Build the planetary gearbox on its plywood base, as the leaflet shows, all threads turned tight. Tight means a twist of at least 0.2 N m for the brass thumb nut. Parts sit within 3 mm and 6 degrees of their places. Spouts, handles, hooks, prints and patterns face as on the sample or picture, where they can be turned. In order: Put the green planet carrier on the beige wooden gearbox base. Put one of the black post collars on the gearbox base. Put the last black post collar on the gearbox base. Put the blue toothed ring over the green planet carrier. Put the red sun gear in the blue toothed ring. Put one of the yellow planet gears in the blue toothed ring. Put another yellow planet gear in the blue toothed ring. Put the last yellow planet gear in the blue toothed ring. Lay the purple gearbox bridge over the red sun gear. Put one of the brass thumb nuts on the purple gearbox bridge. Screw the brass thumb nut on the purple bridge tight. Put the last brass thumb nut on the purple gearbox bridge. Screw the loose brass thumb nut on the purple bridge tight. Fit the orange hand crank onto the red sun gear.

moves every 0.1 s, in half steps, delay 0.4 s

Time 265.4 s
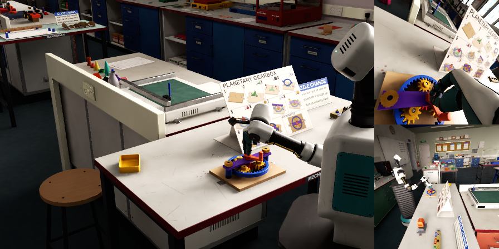C523 R554699648497600502490498599000t515541624i524551625m506551625r490540566l479539559e626685592

R499502497r500500497
R499506497l500500498
R501508498t500503499r500501498l500500499
R501506498
R501510498t501506498i499496499m500497499r500501500
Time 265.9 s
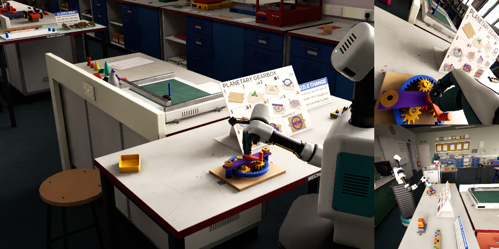C523 R554700648497600502490498599000t515542624i524550625m506550625r490540562l479540556e626685592

R501514498l500500501
R501518498t501507498
R501522498t501508497m500498499
R501526498498502499500t501509497i498495498m500497499l500500499
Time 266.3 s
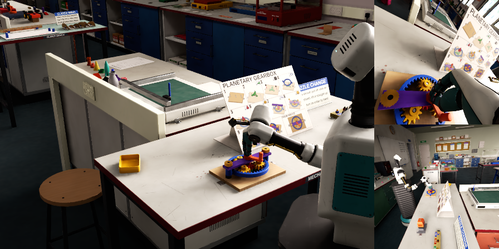C523 R554701648496600502490497599000t515542624i524550625m506550625r490541560l479540555e627685591

R498498499498500499500t501510497r499500499
Rt501511496m500496498
Rt501512496i498493497r500501498l500501499
Rt501513495m499495497
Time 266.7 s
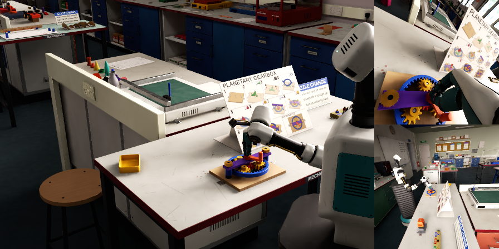C523 R554701648495600503490496599000t515543624i524550626m506549624r490541561l478540555e627685591

Rt500508497i499495498m499497499r500501499
Rt500505498i499496499m499498500r500500501l501500500
R501492496t501507497m500497499l501499501
R501482496t501508497i498495498
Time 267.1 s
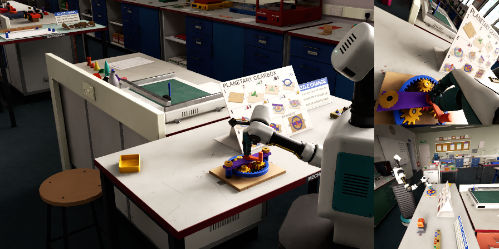C523 R554701648496600502489498599000t515543624i523550625m507549624r490541559l478541554e627685592

R501478498t501509497m500496498
R499484497t501511496i498494497r500500499l500500499
Rt501512495m500495497
Rt501513495i498493497
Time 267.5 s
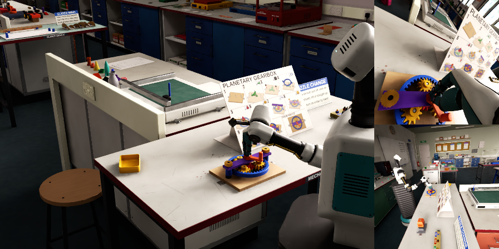C523 R554700648496600502490498599000t515543624i524550626m506549625r490542560l479540554e627684592

Rt500505499i499497499m500498499r500501497l500501498
R499486497t500501499i501500500m499502500r500500498l500500499
R499466497500502500500t500489501i502512502m500513502r500500502l501500502
R498450493506502502500t500475501i503526502m500523502r500499504l500499504
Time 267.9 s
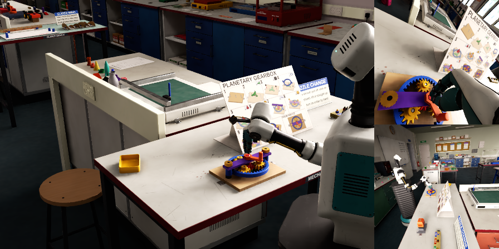C523 R554698648496600502489498599000t515544623i523550625m506549624r490541559l479540554e627684593

R497446484513500504500t500472501i501525500m500526501r500499504l500499503
R497450476523500508500i499518498m500519499
R500458468530500510500i498507498m500509499r500500502l500500502
R497464463536500512500r500500502
